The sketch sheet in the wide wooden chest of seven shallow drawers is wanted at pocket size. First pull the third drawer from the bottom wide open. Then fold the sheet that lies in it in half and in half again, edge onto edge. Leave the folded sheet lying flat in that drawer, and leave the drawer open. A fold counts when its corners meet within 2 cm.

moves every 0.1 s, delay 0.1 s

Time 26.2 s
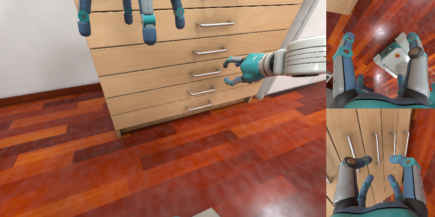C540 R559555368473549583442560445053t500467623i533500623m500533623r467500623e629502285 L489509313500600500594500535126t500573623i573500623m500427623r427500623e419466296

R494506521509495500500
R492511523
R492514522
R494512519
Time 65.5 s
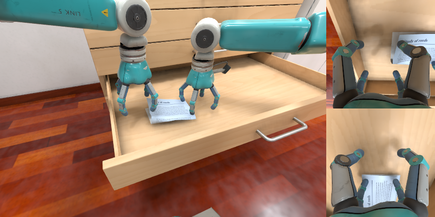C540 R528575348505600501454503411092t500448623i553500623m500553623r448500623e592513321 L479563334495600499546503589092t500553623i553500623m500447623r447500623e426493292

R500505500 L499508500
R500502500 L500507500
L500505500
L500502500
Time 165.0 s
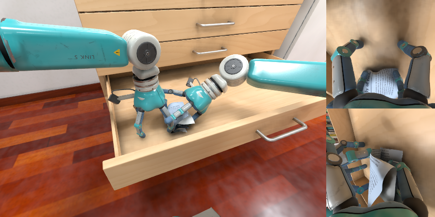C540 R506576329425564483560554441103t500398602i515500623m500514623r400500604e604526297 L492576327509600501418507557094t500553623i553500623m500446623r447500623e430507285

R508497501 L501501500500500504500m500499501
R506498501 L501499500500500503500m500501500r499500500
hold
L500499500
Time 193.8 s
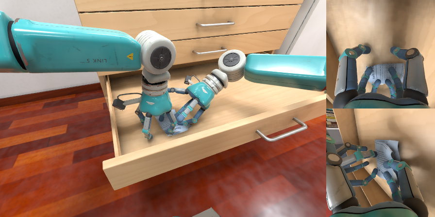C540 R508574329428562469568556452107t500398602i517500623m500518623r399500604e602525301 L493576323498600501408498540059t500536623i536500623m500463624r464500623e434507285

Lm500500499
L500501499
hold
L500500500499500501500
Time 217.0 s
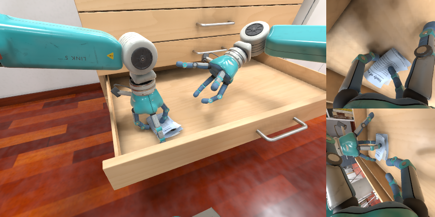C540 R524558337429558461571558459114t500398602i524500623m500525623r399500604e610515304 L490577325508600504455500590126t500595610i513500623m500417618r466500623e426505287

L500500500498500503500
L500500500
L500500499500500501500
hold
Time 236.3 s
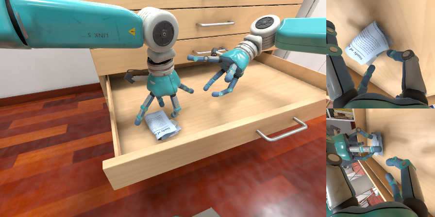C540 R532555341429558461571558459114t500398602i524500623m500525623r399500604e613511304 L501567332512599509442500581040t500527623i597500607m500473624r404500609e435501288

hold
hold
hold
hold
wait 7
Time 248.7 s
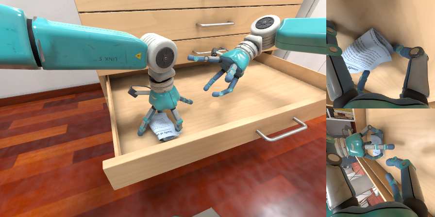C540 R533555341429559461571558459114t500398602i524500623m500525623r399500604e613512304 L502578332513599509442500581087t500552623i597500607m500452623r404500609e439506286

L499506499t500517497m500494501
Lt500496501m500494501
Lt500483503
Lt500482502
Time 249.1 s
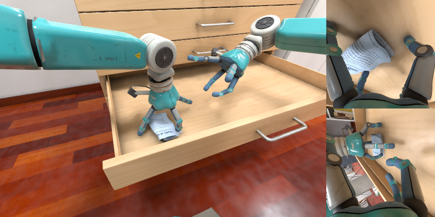C540 R533555341429559461571558459114t500398602i524500623m500525623r399500604e613511304 L502578332514599508442501581098t500561622i597500607m500450622r404500609e439506285

Lt500478501
Lt500480500
hold
L501504496m500496501
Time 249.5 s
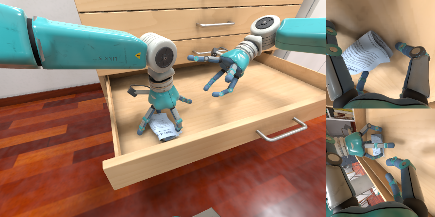C540 R533555341429559461571558459114t500398602i524500623m500525623r399500604e613511304 L502578333513599509442500581084t500546623i597500607m500449623r404500609e439505286

L501502496
L500499497m500496501
L500497498m500496501
L500494500m500495500
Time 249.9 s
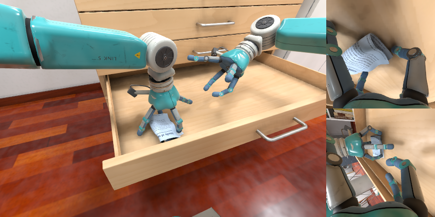C540 R533555341429558461571558459114t500398602i524500623m500525623r399500604e613511304 L502577332513599508442501581080t500538623i597500607m500445624r404500609e438505286

L501491500m500495500
L501488500501500500500m500495500
L502487500
L502485500m500496500
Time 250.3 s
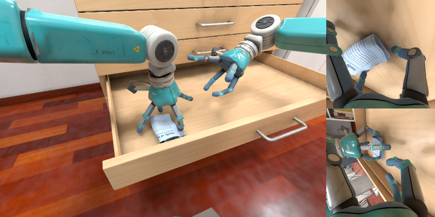C540 R533555341429559461571558459114t500398602i524500623m500525623r399500604e613511304 L502573332513599510442500581085t500538623i597500607m500439624r404500609e437503287

L502483501m500496500
L501483500m500496500
L500486499m500496500
L500491500m500496500
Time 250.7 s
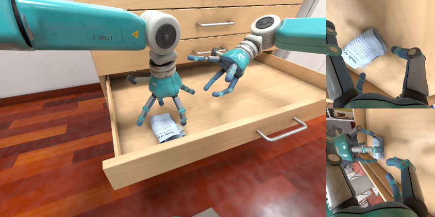C540 R533555341429558461571558459114t500398602i524500623m500525623r399500604e613511304 L503567332513599510442500581089t500538623i597500607m500435624r404500609e436501288

Lm500496500
Lm500496499
hold
hold
Lm500499500
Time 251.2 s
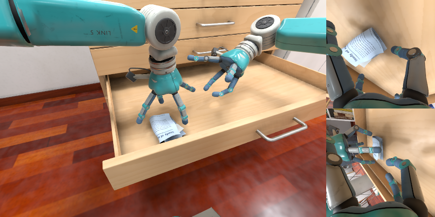C540 R533555341429558461571558459114t500398602i524500623m500525623r399500604e613511304 L503566332513599509442500581095t500538623i597500607m500430623r404500609e436500288

L501499498t500493501i499500501m500508500
L502500496500499500500t500490500m500512500
L503501494500498500500t500489500m500512500
L504501493500497500500t500494500m500511500
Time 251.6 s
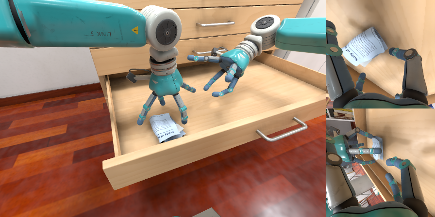C540 R533555341429558461571558459114t500398602i524500623m500525623r399500604e613511304 L503566331513599510441500580075t500529623i596500608m500440623r404500609e436501288

L504501492500496500500t500495500m500511500
L504502492500496500500t500495500m500511500
L504502492500497500500t500496500m500511500e501507496
L504501493500498499500m500511500
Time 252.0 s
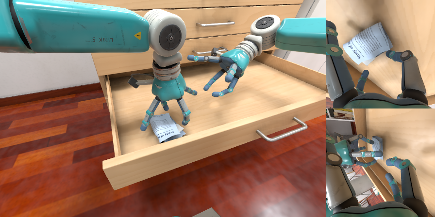C540 R533555341429558461571558459114t500398602i524500623m500525623r399500604e613511304 L505568327512599510436500577057t500523623i596500608m500452623r404500609e436503287

L502500496500498499500m500512500
Lm500512500
Lm500512500
Lm500512500
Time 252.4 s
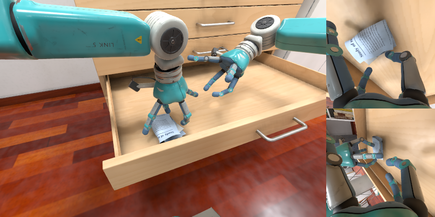C540 R533555341429558461571558459114t500398602i524500623m500525623r399500604e613511304 L506568327513599510435500576043t500522623i596500608m500465624r404500609e436504287

Lm500512500
Lt500494498i500500501m500509497
Lt500501500m500503500
L500500499t500496499m500507498
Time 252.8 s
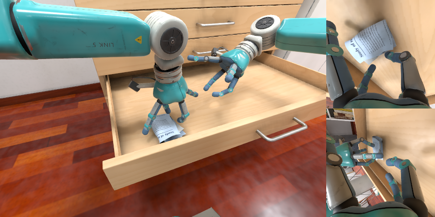C540 R533555341429558461571558459114t500398602i524500623m500525623r399500604e613511304 L506568327513599510435500576029t500519622i597500608m500477622r404500609e436504287

L501503499t500491496i495500504m500515494r502500502
L501506499t500499500i499500500m500502500r500500499
L500508500t500505502i501500499m500497502
L499509500t500508503
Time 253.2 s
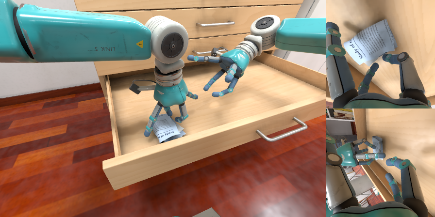C540 R533555341429558461571558459114t500398602i524500623m500525623r399500604e613511304 L506570326513599510435501576019t500516621i594500610m500484620r405500610e437504286

L500507499m500496502r497500497
L500504499r497500497
L500501500
hold
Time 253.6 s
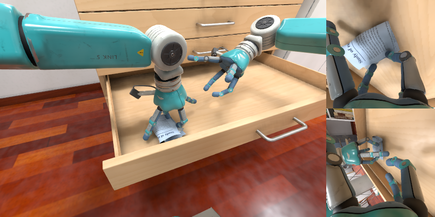C540 R533555341429558461571558459114t500398602i524500623m500525623r399500604e613511304 L506573326513599510435501576030t500522623i597500608m500478623r407500611e437506285

hold
L501501500
L501503500
L500505499
L499505499500500501500
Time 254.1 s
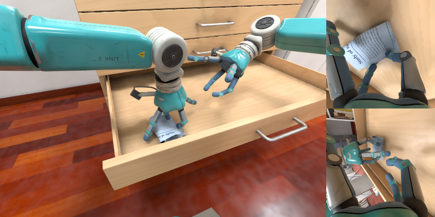C540 R533555341429558461571558459114t500398602i524500623m500525623r399500604e613511304 L506575327513599510435500576031t500522623i597500608m500478623r407500612e438507285

L500504500
L501503500
L500502500499500500500
L500501499
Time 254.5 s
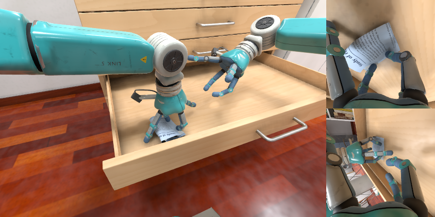C540 R533555341429558461571558459114t500398602i524500623m500525623r399500604e613511304 L506577327512599510435500576031t500522623i597500608m500478623r407500612e439507284

hold
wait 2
Lm500499500
Le501508495
L500499500e501512492
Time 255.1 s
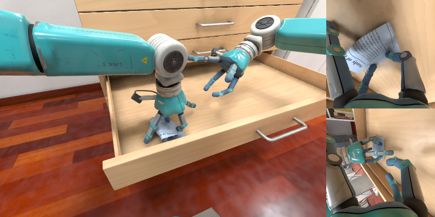C540 R533555341429558461571558459114t500398602i524500623m500525623r399500604e613511304 L506577327512599509435500576031t500522623i597500608m500478623r407500612e440508284

L500500500e502510494
L500501500e501503498
L500503499e500499500
L500504499
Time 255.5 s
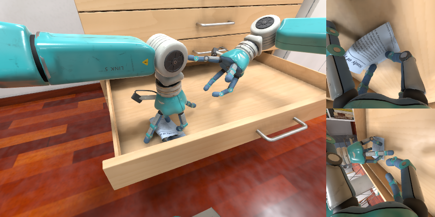C540 R533555341429558461571558459114t500398602i524500623m500525623r399500604e613511304 L506577327512599509435501576031t500522623i597500608m500478623r407500612e440510283

L500505499500500500500
L500506499
L500507499
Lm500500501
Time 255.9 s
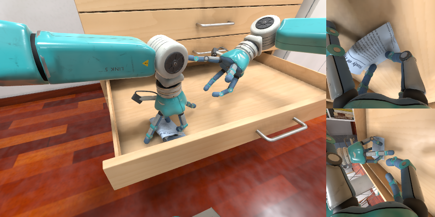C540 R533555341429559461571558459114t500398602i524500623m500525623r399500604e613512304 L506578327512599510435500576031t500522622i597500608m500478623r407500612e440510283

Lt500499500m500502500
Lt500496499i497500503m500507498r498500498
Lt500492497i495500504m500512495r501500501
Lt500491497i495500504m500514495r504500503
Lt500492497i495500504m500512495r505500503
Lt500496499r505500503
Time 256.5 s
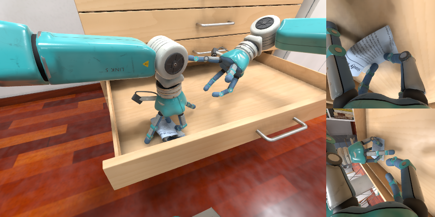C540 R533555341429558461571558459114t500398602i524500623m500525623r399500604e613512304 L506578327511599510435500576015t500515619i596500609m500487619r410500614e441510283

Lt500497500m500504499r506500504
Lt500499501m500501500r506500503
Lm500500501r506500503
L500504499t500502502m500499502r505500503
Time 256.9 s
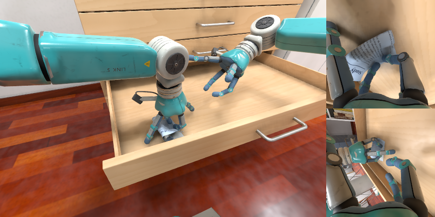C540 R533555341429559461571558459114t500398602i524500623m500525623r399500604e613511304 L506578327511599509435500576010t500513619i595500609m500489619r416500618e441510283

Lt500501502m500499501r503500502
Li496500503r502500501
L500503499t500503502m500498501r498500499
L500501499t500507503i499500501m500493503r490500494
L500500499t500511503i501500499m500489503r486500491
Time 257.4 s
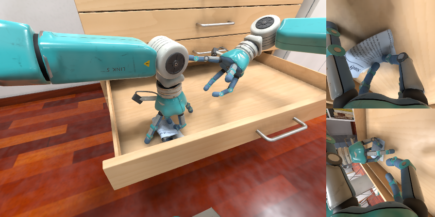C540 R533555341429559461571558459114t500398602i524500623m500525623r399500604e613511304 L506578327511599509435500576011t500513620i595500610m500488620r421500620e441510283

L500498499t500511503m500489503r487500490
L499496500t500511503i501500499m500489502r490500492
L499495501t500509503m500490502
L499493500t500507502m500496501
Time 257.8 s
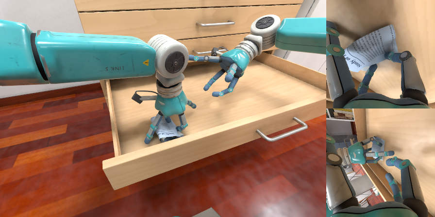C540 R533555341429558461571558459114t500398602i524500623m500525623r399500604e613511304 L506577326512599509435500576033t500523623i596500609m500477623r405500610e440510283

L500491499m500500501
L500489500t500499500m500501500
L500488500t500493498i499500501m500506498r501500501
L500487500t500489496i496500504m500511495r505500504
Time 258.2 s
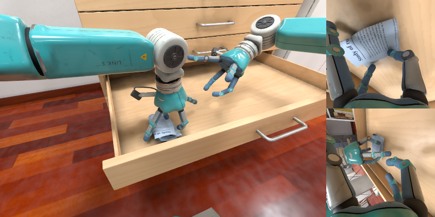C540 R533555341429558461571558459114t500398602i524500623m500525623r399500604e613511304 L506573326512599510435500576039t500527624i596500608m500475624r404500608e438508284

L500486500t500498500i501500500m500501500r500500501
L500485500t500502501i501500499m500497501r499500499
L500485500
L500490499i502500498
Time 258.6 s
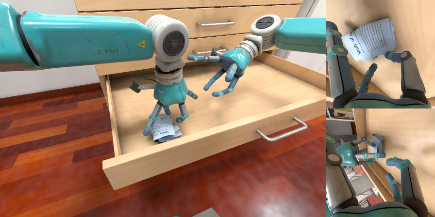C540 R533555341429558461571558459114t500398602i524500623m500525623r399500604e613511304 L506568327512599510435500576031t500523623i595500610m500478623r405500609e437506285

hold
hold
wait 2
Li505500496r498500498
hold
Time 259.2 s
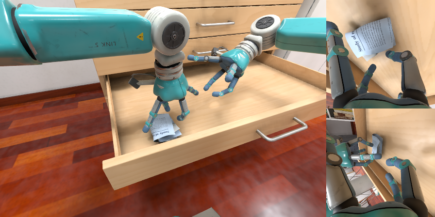C540 R533555341429558461571558459114t500398602i524500623m500525623r399500604e613511304 L506566326512599510435500576034t500524623i596500609m500476623r404500608e437506285

Li504500496
Li501500499
hold
L501498500501500500500
hold
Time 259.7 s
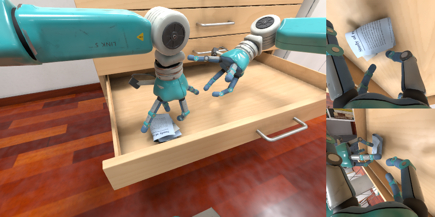C540 R533555341429558461571558459114t500398602i524500623m500525623r399500604e613511304 L506566326512599510435500576034t500524623i599500606m500476623r402500607e437506285

hold
L500499499
hold
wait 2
L499500500500502500500
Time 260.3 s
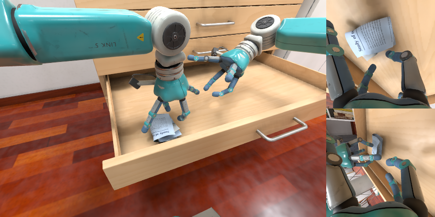C540 R533555341429558461571558459114t500398602i524500623m500525623r399500604e613511304 L506566326512599510435500576034t500524623i598500606m500476623r402500607e437506285

L498501500500505500500
L498502500500508500500
L498502500500510500500
L497502500500510500500
